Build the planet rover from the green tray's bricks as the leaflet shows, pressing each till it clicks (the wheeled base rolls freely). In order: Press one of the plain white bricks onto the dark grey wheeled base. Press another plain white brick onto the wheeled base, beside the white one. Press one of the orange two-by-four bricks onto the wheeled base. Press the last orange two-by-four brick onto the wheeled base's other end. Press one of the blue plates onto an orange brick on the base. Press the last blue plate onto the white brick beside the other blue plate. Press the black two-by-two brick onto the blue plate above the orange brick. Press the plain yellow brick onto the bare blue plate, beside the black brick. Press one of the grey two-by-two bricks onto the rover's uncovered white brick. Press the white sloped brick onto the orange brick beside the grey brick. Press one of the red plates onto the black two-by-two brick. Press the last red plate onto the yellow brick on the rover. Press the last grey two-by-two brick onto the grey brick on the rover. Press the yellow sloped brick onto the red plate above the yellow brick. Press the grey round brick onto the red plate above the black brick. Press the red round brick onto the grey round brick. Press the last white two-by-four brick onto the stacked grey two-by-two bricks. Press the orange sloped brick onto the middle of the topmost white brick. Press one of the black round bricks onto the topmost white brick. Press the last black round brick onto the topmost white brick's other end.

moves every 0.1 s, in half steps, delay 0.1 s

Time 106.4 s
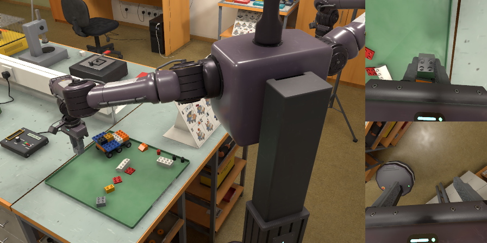C535 R640674588500600500595500532110e667584521 L391723519500600500423500563030e425629458

L570474569500510500500
L570478569500508500500
L567482569500508500500e508504559
L567492567500508500500e511498560
L562502562500508500500e514498561
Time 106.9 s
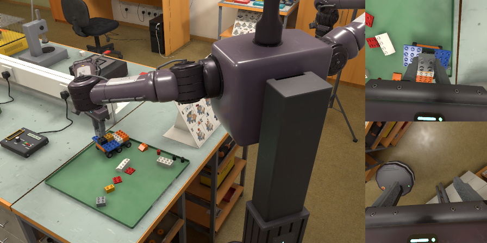C535 R640674588500600500595500532110e667584521 L410717538499600500428500570030e426630468

L543516543500506500500e513504547
L523528522
L510524506502502499500
L501512497
hold
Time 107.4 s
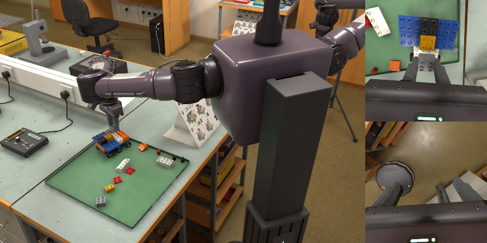C535 R640674588500600500595500532110e667584521 L420722549499600500432500573030e429631478

hold
hold
hold
hold
hold
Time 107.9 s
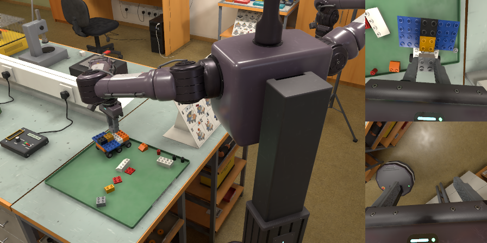C535 R640674588500600500595500532110e667584521 L420722548500600500432499573030e429631478

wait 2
L501504497
L504510498
L504516498
L502520499
L499524498
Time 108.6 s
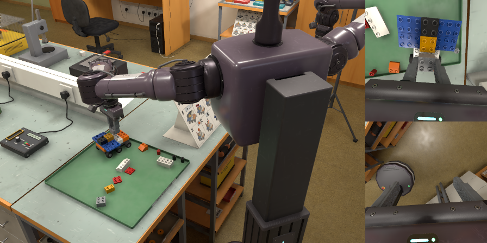C535 R640674588500600500595500532110e667584521 L420724548500600500432500573030e429632479

L498522496
L498516496
L499508498
L501504497
L501504497
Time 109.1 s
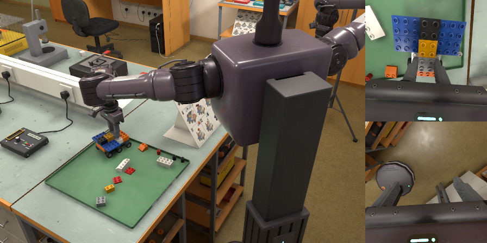C535 R640674588500600500595500532110e667584521 L420729548500600500432499573030e430634479

L501506497
L500510496
L499518494
L499524494
L501520493
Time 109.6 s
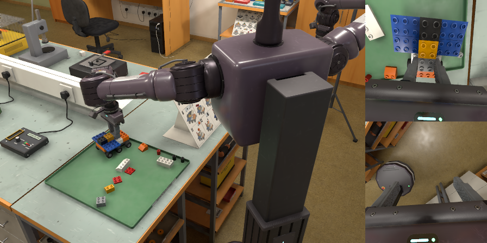C535 R640674588500600500595500532110e667584521 L420731548499600501432499573030e430635480

hold
hold
hold
L499510494
L500500496498500501510
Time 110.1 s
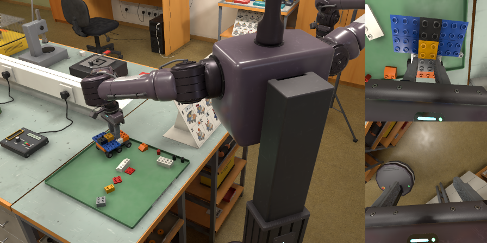C535 R640674588500600500595500532110e667584521 L420731548499600501432499573030e430635480

L501498497498500501509
L501498497
hold
hold
hold
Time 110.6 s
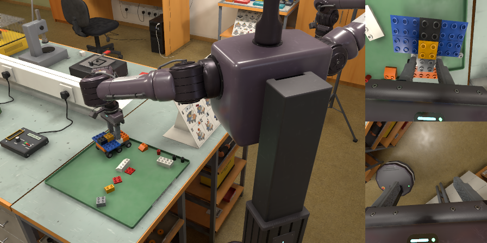C535 R640674588500600500595500532110e667584521 L420731548499600500432499573039e430635480

hold
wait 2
L501476497
L501452497502502499537
L502434490502508499500
L507430478500518500500e487464480
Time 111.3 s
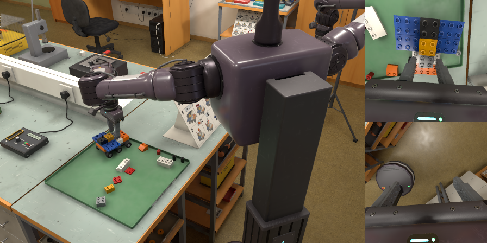C535 R640674588500600500595500532110e667584521 L420726548499600500432499574039e429633478

L514452454498540501500e485462463
L521482433498564501500e485476445
L525508419499576498500e488488434
L526524416499580498500
L528538415500582500500
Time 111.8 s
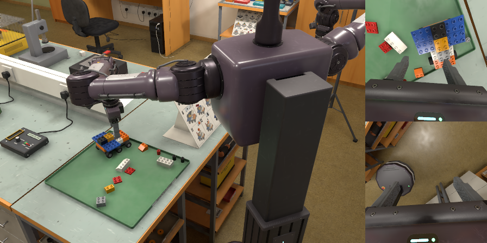C535 R640674588500600500595500532110e667584521 L424716535499600500472499596076e425625464

L527550418500580500500
L521560433499566498500
L515566451499550498500
L508558473500526500500
L503544489500508500500
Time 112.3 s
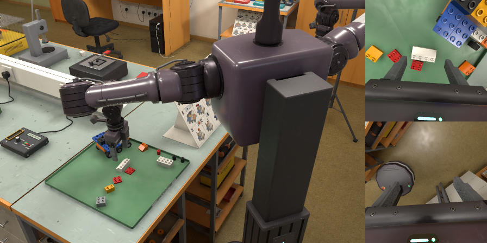C535 R640674588500600500595500532110e667584521 L431731516500600500537500593076e425625451

L501522497
hold
hold
hold
hold
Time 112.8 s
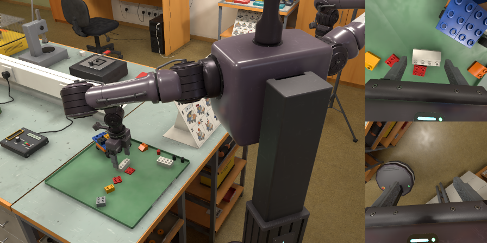C535 R640674588500600500595500532110e667584521 L431737515500600500540500591076e425627452

L500514500
L503528501
L502530499500502500500
L502524499
L501514497
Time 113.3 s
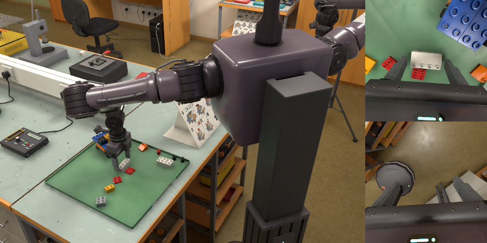C535 R640674588500600500595500532110e667584521 L431743515500600500541500591076e425629455

L501502497
hold
L500498500501500502460
L500498500501500502460
L502500499500500500460
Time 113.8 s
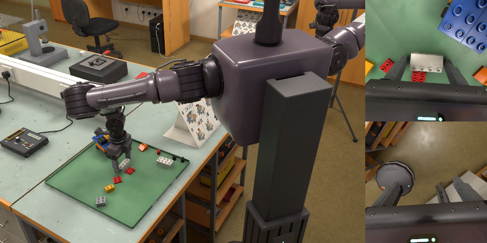C535 R640674588500600500595500532110e667584521 L431744515499600500541500591076e425630455

L501500497500500500460
L501500497500500500490
L501500497500500500490
L499500498500500500490
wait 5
L501476497
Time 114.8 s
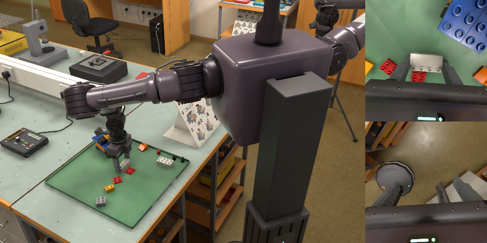C535 R640674588500600500595500532110e667584521 L431744515499600500541500591062e425630455

L501450502500504500500
L498436514500522500500
L497434529500544500500
L494440544500566500500
L492450554497582499500
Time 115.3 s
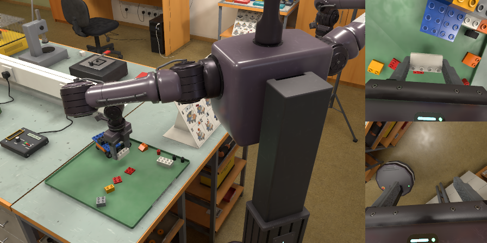C535 R640674588500600500595500532110e667584521 L431729519499600501562500579062e425626453

L491458561497588499500
L491464561500588500500
L492470558501590502500e505492556
L492474558501590502500e506488560
L492478558500588500500
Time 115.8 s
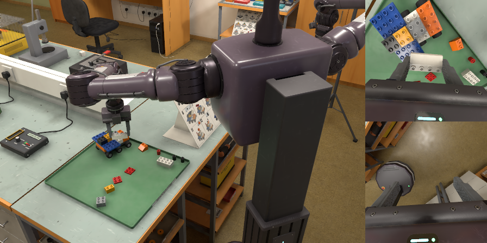C535 R640674588500600500595500532110e667584521 L428719536499600500600501506062e425625465

L490486559500588500500
L491496557500586500500
L493508551500578500500
L495522534501554502500
L498532517501530502500
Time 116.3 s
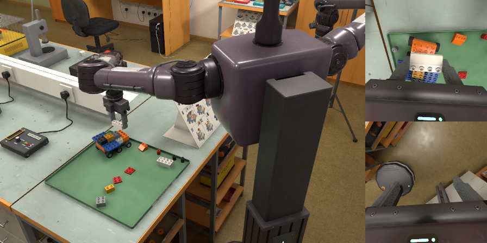C535 R640674588500600500595500532110e667584521 L426719552500600500575500434062e429624482

L498526505502514499500
L499512498502504499500
hold
L501500497
hold
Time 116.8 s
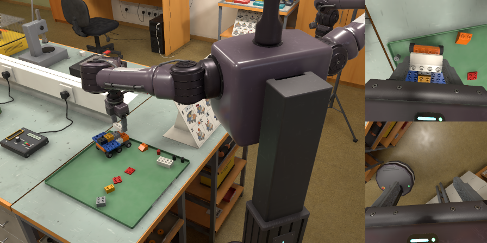C535 R640674588500600500595500532110e667584521 L425723554500600500568500427062e430626485

hold
L502504499
L504508500
L504512500
L502516499
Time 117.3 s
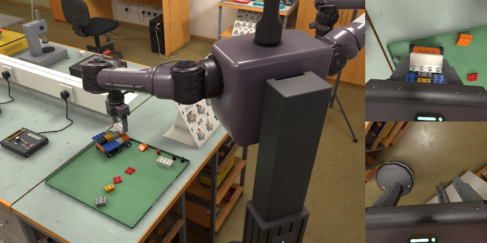C535 R640674588500600500595500532110e667584521 L426725554500600500569500427062e431626486

L498518496
L497516495
L498512496
L499506498
L501504497
